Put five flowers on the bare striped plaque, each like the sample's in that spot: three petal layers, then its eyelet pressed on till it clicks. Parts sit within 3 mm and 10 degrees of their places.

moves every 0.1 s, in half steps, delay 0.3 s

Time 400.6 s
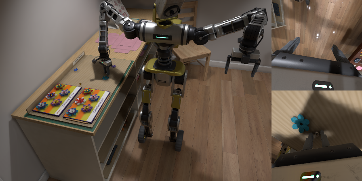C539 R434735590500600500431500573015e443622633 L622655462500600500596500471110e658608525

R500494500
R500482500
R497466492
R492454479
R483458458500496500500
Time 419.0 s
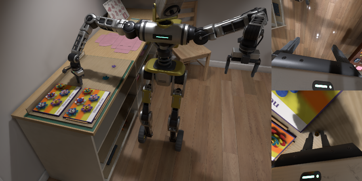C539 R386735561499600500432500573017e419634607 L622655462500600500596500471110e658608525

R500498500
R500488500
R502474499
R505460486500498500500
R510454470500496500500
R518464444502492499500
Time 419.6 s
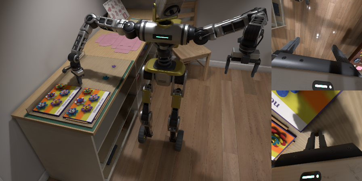C539 R386733561499600500432500573014e420633608 L622655462500600500596500471110e658608525

R525478421500486497500
R530490404499484498500
R531496399498484501500
R533500397500484500500
R531502399500484500500
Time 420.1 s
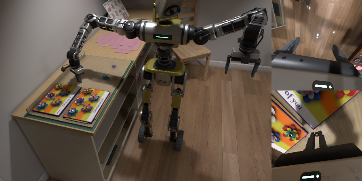C539 R391724547500600500426500567014e417636603 L622655462500600500596500471110e658608525

R529500406500486500500
R527500417498488501500
R520500440498492501500
R511500464500494500500
R504500485
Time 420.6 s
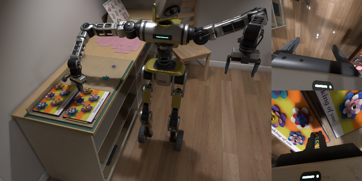C539 R399724520500600500417500556014e413646585 L622655462500600500596500471110e658608525

R502500496
hold
hold
R495500494
R491502484
R485504476
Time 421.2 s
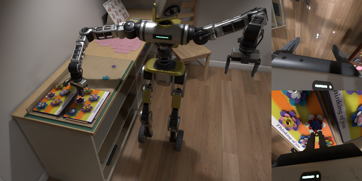C539 R402724513500600500415500553014e412647581 L622655462500600500596500471110e658608525

R484508475
R490512483
R495514494
R500516500
R501514502500500500510
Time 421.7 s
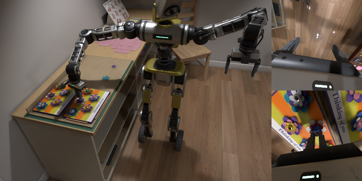C539 R398726508500600500415500553014e412650576 L622655462500600500596500471110e658608525

R500508500500500500508
hold
hold
hold
hold
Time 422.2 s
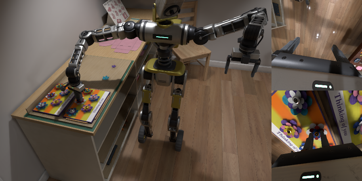C539 R398728508500600500415500553022e413651575 L622655462500600500596500471110e658608525

R500490500
R500482500500500500478
R500486500
hold
hold
R500502500
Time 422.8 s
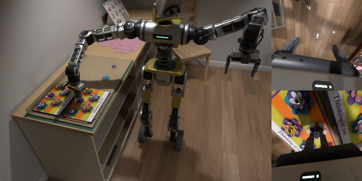C539 R398726508500600500415500553000e413650575 L622655462500600500596500471110e658608525

R500508500e499496496
R500516500
R500520500
R501524502
R500530503
R500538503
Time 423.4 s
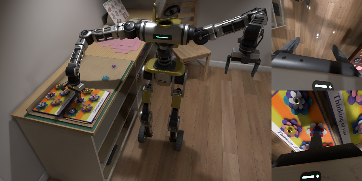C539 R398728507500600499415500553000e412650575 L622655462500600500596500471110e658608525

R500538503
hold
hold
R500526503504498499500
R501510504504498499540
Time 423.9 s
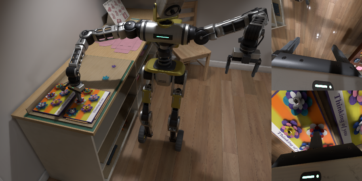C539 R398728507500600499415500553000e413650574 L623655463500600500596500471110e658608525

R501480504
R504448505
R516420511500502500500
R531420521
R544430535
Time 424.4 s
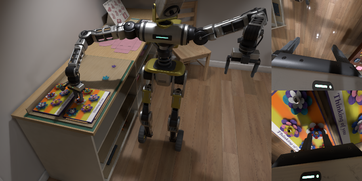C539 R399721508500600501415500552040e412649576 L622655462500600500596500471110e658608525

R557440545
R567448552
R572456556
R570462553
R561468547
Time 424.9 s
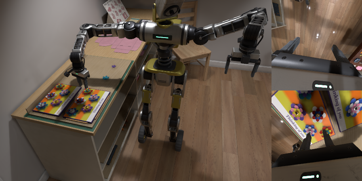C539 R412704518500600501415499553040e413642589 L622655462500600500596500471110e658608525

R544478535
R527488520
R513496508
R504498502
hold
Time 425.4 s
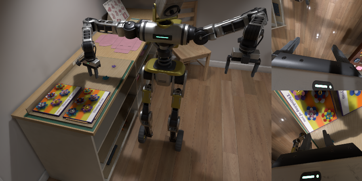C539 R426697529500600501415499553040e416638600 L622655462500600500596500471110e658608525

hold
hold
hold
hold
hold
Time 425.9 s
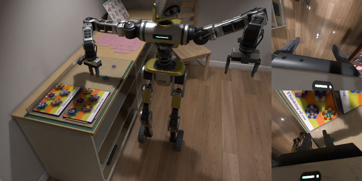C539 R426696529500600501415500553040e416638600 L622655462500600500596500471110e658608525

hold
hold
hold
hold
hold
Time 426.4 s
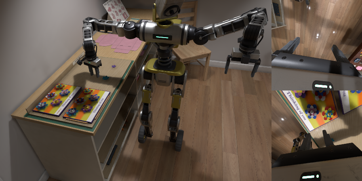C539 R426696529500600501415500553040e416638600 L622655462500600500596500471110e658608525

done
